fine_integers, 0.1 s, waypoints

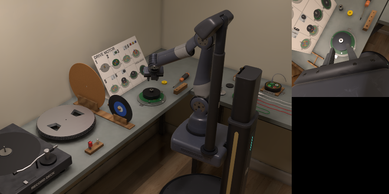R 427 -86 177, 35 -49 -80, -80 -59 1, 38. Base. Camera -624 1637 1261, 46 -72 -51, -84 -54 0
42723,-8598,17687,24416,-12277,8119,3834,0,0,0

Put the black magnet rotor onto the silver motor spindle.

done
